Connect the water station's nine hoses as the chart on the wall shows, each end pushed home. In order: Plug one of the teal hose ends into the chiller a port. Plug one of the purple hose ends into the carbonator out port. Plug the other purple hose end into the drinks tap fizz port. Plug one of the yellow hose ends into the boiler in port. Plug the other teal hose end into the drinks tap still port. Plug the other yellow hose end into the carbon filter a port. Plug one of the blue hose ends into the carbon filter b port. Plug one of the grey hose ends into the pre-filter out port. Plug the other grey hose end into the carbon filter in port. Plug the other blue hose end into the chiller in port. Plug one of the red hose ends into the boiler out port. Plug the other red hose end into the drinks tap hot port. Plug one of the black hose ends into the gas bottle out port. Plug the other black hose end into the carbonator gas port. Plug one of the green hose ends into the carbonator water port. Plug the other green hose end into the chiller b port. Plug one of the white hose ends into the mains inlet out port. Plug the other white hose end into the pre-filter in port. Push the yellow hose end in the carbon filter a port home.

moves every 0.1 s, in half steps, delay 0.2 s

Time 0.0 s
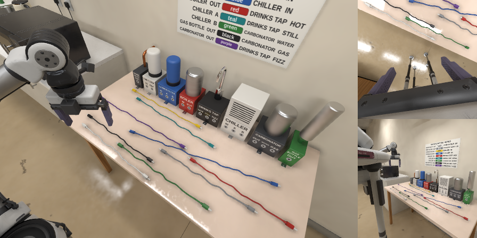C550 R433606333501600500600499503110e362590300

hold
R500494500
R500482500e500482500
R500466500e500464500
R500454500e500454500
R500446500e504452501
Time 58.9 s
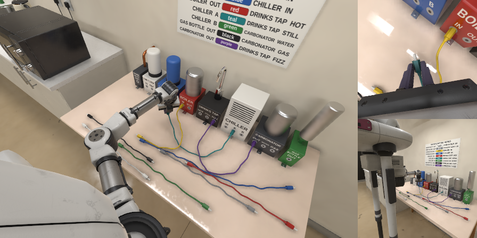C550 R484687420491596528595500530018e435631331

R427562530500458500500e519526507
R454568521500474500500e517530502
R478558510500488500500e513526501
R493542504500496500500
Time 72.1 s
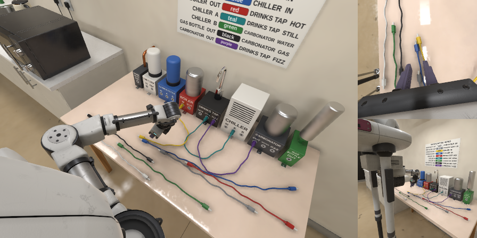C550 R470678374461590518543500590028e415613319

B500535500
B500533500
B500528500
B500521500
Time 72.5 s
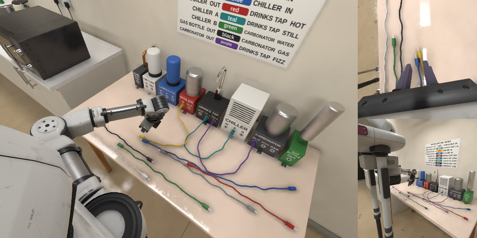C550 R458678383462591518543500590028e404613327

B500511500
hold
hold
R502516499 B500500500
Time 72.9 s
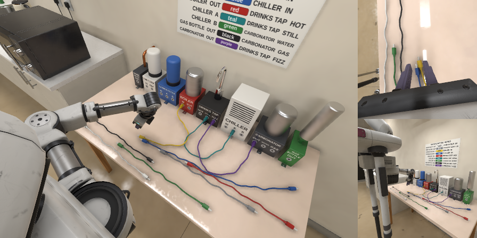C550 R451678387462591518543500590028e396613333

R500536500
R500556500
R502566499e503530505
R504556499
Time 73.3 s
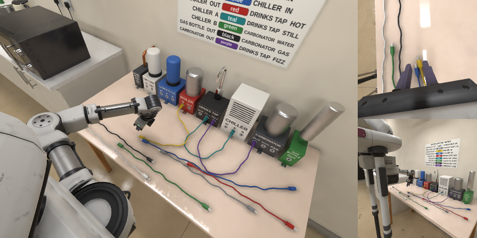C550 R452683387462591518543500590028e396615333

R502540499
R500520500
hold
hold
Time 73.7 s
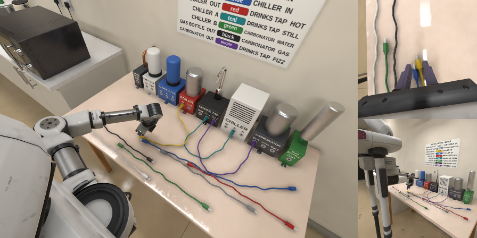C550 R452694387462591518543500590028e397621334

hold
R491500505500498500500
R482504509
R486520508
R493536504
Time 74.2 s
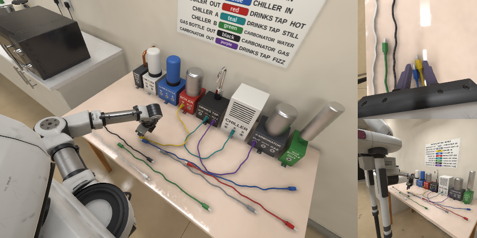C550 R452694387462591518543500590028e397621334

R499542502
R502542499e505516505
R509532495
R513520494
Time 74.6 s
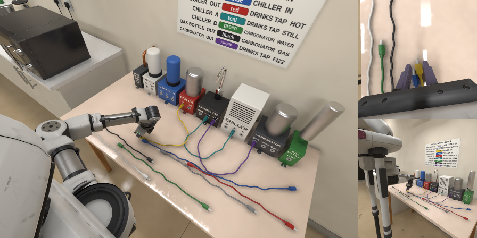C550 R450700388461591518542500591028e396625334

R513514494
R507514496
hold
hold
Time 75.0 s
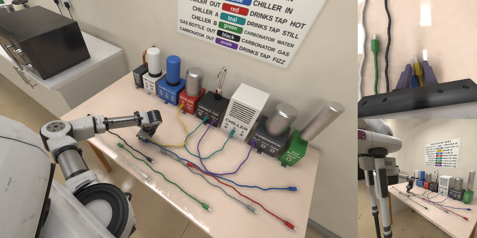C550 R451705388461590518542500591028e398627335

hold
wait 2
R509512495499500498473
R513512494
hold
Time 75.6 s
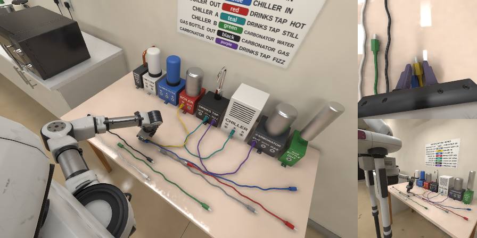C550 R452705388461590518543500590028e398627335

hold
hold
hold
hold
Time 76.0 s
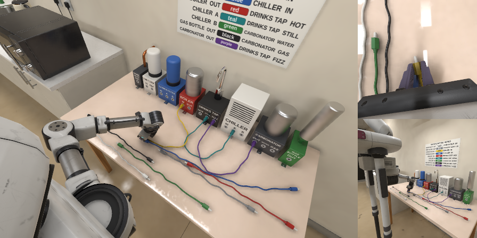C550 R453705387460590518543500590017e399627336

hold
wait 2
R504494499
R507472502499504496500
R506440515499512498500
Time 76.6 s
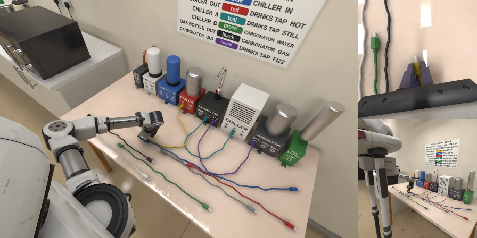C550 R453705387460590518543500590017e399627336

R507420527500522500500e497450497
R515418548500536500500e502442501
R522426565501550502500e504448501
R522442573502558501500e504464501
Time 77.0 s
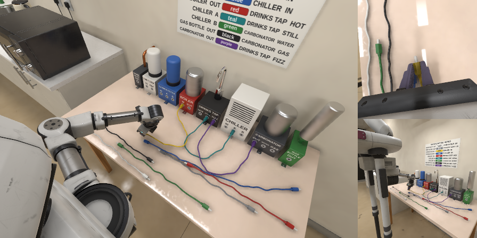C550 R454694390463591521550500586017e398622335

R523464570502560499500e504484501
R524476572502560499500e502494501
R523486570502560501500e505502505
R523494570502560501500e503506503
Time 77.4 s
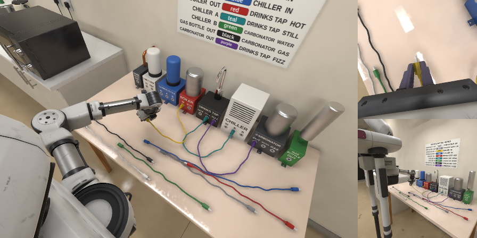C550 R459682404474591534580500560017e399614336

R523500570502560499500e506512507
R525504568502560499500e509520510
R525508568502560499500e511522511
R525516570502560499500e519530518
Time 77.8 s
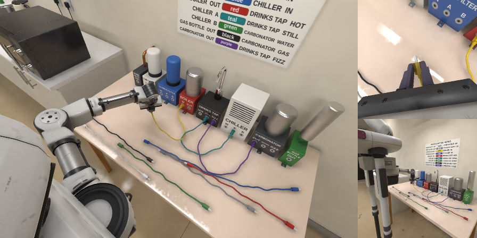C550 R464680420491590542598500520017e401615337

R524522572502560499500e527534522
R524532572502558499500
R524540572502556499500
R525546568502544499500
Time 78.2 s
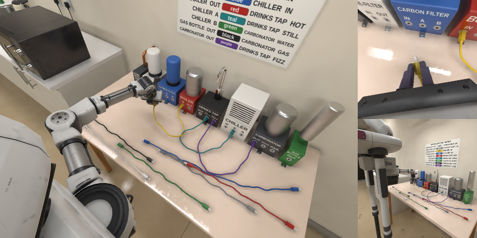C550 R469683435511590542597500475017e405620341

R524548560502530499500
R524536543502518501500e555524527
R518520528e540508518
R508508514
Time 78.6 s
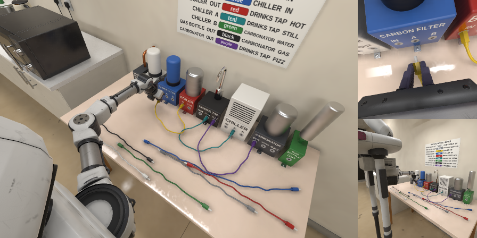C550 R474692449525590536584499445017e417631348

hold
R500502500
hold
hold
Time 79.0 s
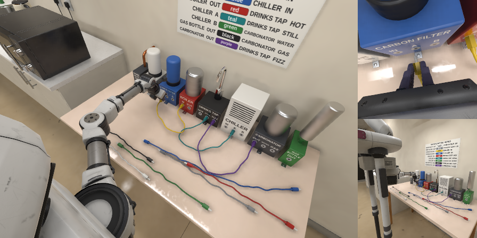C550 R477695453525590536582500442017e423632351

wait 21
R502500501500502500500
R507502504
R510504506500502500500
R510504506500504500500
R510502506
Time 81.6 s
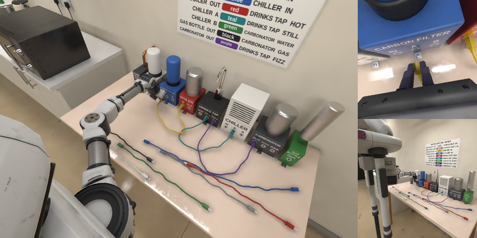C550 R477695453525590536582500442017e423632351

R508502508500502500500
R508500508
R506500509
R506500509
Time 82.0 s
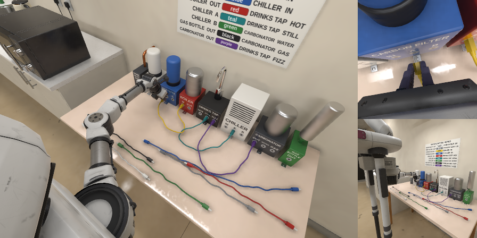C550 R479696454526590535580500440017e426633352

R506500509
R507498511
R507498511
R509498510
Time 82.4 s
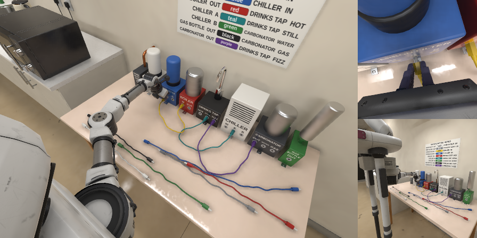C550 R481696456526590535580500440017e429633353

R509498512
R512498513
R511498511
R514498515
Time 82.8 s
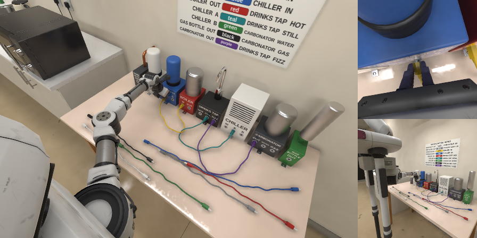C550 R481696458526590535580500440017e433634354

R515498517
R515500517
hold
R511500510
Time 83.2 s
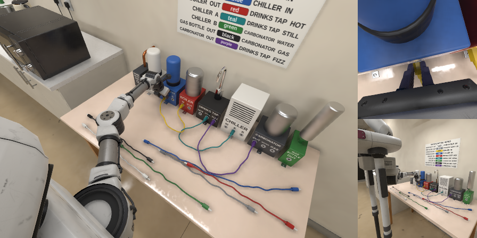C550 R482696459525591534580500441017e436633355

R507500504
R504500501
R504500499
R503500497
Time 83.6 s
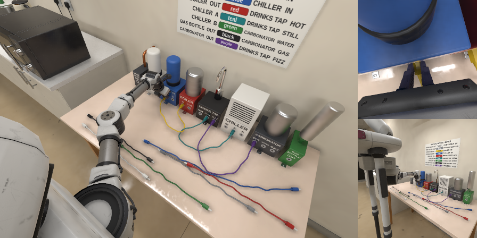C550 R482696459525591534581500441017e436634355

hold
hold
R501500498499502498511
R502500499
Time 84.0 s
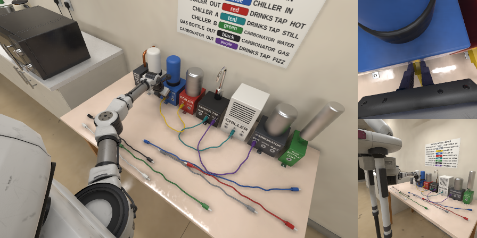C550 R482696459526590536581501441017e434634355

hold
hold
hold
hold
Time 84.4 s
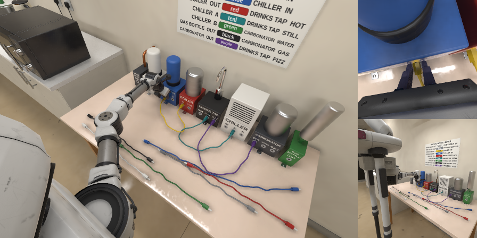C550 R483696459527590535580500440028e434634355

hold
hold
R497482497
R494462487500496500500e474470497
R487444468499484502500
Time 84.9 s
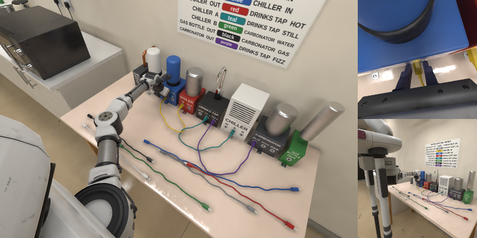C550 R482696459527590535580500440028e434634355

R480442447497468503500
R475456430494454502500
R474476418492446500500e436450470
R474490412492442500500
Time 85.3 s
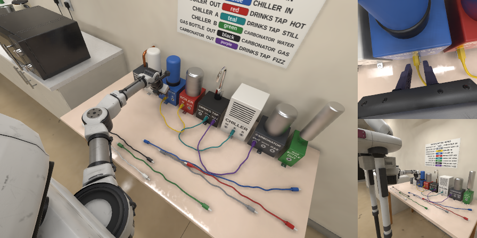C550 R480686453521590538587501450028e424626352

R474498410490442501500
R474502410490442501500
R474506410492440500500e471474479
R473510408491440498500e474480480
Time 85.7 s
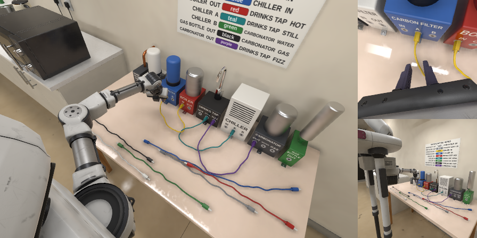C550 R474682435504592539599500490028e412617345

R473512408491440498500e476486482
R474516405491440496500e476492482
R474518403491442496500e476492480
R473520402493442496500
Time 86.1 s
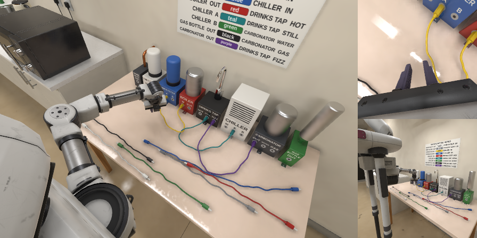C550 R468683415489594533594500533028e405613340

R475524399493440496500
R476530403493446496500
R478532413495454497500e473512476
R484532434497468497500e481512482
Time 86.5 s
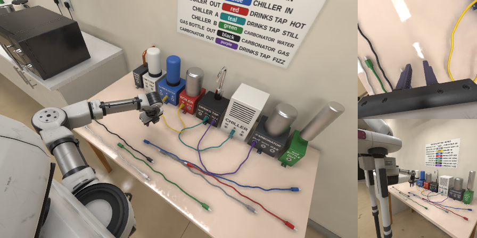C550 R463687394480596522572499569028e399613335

R490526457498482499500e487514489
R496514478e495508495
hold
hold
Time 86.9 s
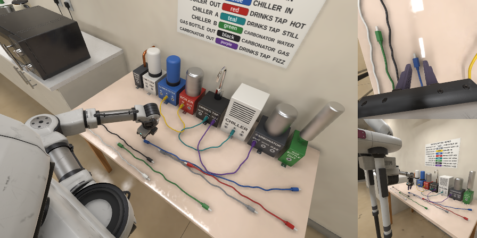C550 R460693380478596515553499585028e394616331

hold
R499518502
R499538502498500499500
R501546502
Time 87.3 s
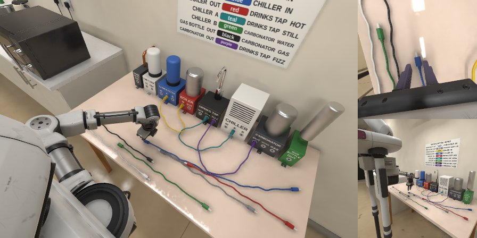C550 R459694379477596514553500585028e394616331

R501544502
R501536502e501516504
R501524502e503504503
R500510500e498504501
